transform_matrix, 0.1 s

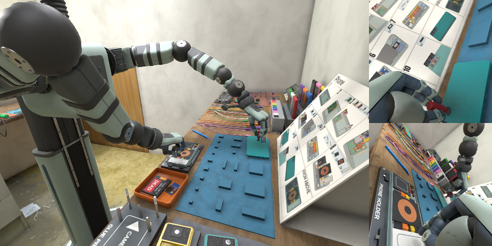R 417 2 42, 21 25 -95, 61 72 33, 0, tips 18 37 68, 15 39 104, 5 36 63, -9 34 56. L 684 190 53, 12 -1 -99, -83 55 -11, 5, tips 12 -31 105, 20 -49 105, 5 -48 106, -9 -36 47. Base. Camera 614 -508 381, -29 88 -38, 95 29 -6
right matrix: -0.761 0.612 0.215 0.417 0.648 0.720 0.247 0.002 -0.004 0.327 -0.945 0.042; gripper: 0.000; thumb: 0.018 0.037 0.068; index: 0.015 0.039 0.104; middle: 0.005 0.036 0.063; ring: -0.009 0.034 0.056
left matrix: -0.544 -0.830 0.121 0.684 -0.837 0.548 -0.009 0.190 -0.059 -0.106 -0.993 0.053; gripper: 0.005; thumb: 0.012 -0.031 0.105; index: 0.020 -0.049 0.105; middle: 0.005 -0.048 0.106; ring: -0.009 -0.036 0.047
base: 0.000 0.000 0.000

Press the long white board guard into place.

right matrix: -0.762 0.611 0.214 0.416 0.648 0.721 0.247 -0.006 -0.003 0.326 -0.945 0.029; index: 0.014 0.040 0.105; ring: -0.009 0.033 0.057
left matrix: -0.544 -0.830 0.121 0.684 -0.837 0.547 -0.009 0.191 -0.059 -0.106 -0.993 0.052; gripper: 0.000; thumb: 0.013 -0.039 0.102; index: 0.019 -0.044 0.103; middle: 0.006 -0.044 0.104
